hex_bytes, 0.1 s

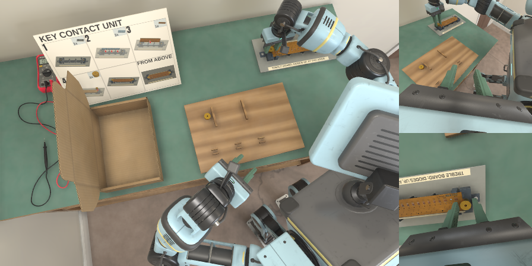R 291 1000 593, 0 100 0, -96 0 -29, 32. L 134 782 105, 57 61 55, 69 0 -72, 40. Base. Camera 1049, 1 97 24, 100 -1 0

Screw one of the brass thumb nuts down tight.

8008008007FF7FEAA9FFF800800800800800800A36800800800
